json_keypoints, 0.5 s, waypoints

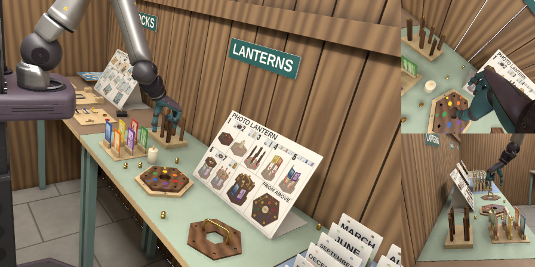R 453 -102 203, 1 0 -100, 99 16 1, 48, tips 15 4 125, 15 89 125, 6 44 75, -10 40 66, -21 39 60. Base. Camera -48 -1111 646, 51 78 -37, 86 -48 16
{"arm": {"points": [451.7, -102.1, 322.8, 419.2, -107.3, 202.6, 485.9, -96.5, 203.1], "thumb": [15.2, 3.8, 124.8], "index": [15.1, 88.8, 125.4], "middle": [6.2, 43.9, 74.6], "ring": [-10.2, 40.4, 66.3], "little": [-21.1, 38.8, 59.8]}, "base": [0.0, 0.0, 0.000]}

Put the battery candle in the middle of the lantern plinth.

{"arm": {"points": [459.1, -9.8, 246.0, 434.6, -22.7, 125.0, 490.6, 6.9, 127.1], "thumb": [15.3, 5.2, 124.8], "index": [15.2, 85.0, 125.4], "middle": [6.1, 43.9, 74.5], "ring": [-10.3, 40.5, 66.0], "little": [-20.8, 38.8, 59.8]}, "base": [0.1, -0.2, 0.000]}
